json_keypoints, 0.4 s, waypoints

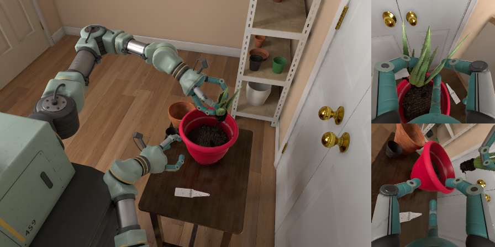R 326 353 838, 41 83 -38, 88 -24 41, 58, tips 0 -37 147, 32 18 147, -32 19 147. L 449 450 978, 84 -35 -41, -9 -84 54, 45, tips 0 27 139, 30 -19 138, -28 -5 143. Camera 503 -182 1564, -17 66 -73, 97 25 0
{"right": {"points": [277.1, 253.3, 883.7, 291.5, 362.2, 821.8, 359.9, 343.7, 854.0], "thumb": [0.0, -37.0, 146.8], "index": [31.9, 18.5, 146.5], "middle": [-31.9, 18.5, 146.5]}, "left": {"points": [347.9, 492.0, 1027.0, 446.4, 423.1, 995.5, 452.0, 477.6, 960.7], "thumb": [0.0, 27.1, 138.9], "index": [29.7, -19.2, 137.7], "middle": [-28.4, -5.1, 143.0]}}

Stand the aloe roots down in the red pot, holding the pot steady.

{"right": {"points": [279.0, 258.6, 881.8, 293.3, 367.7, 820.0, 361.9, 349.0, 852.4], "thumb": [0.0, -36.9, 147.0], "index": [32.2, 18.6, 146.6], "middle": [-32.2, 18.6, 146.6]}, "left": {"points": [348.1, 498.9, 1026.2, 447.2, 435.3, 991.7, 452.1, 478.3, 964.5], "thumb": [0.0, 17.6, 134.2], "index": [8.8, -3.3, 125.7], "middle": [-9.1, -6.6, 136.7]}}
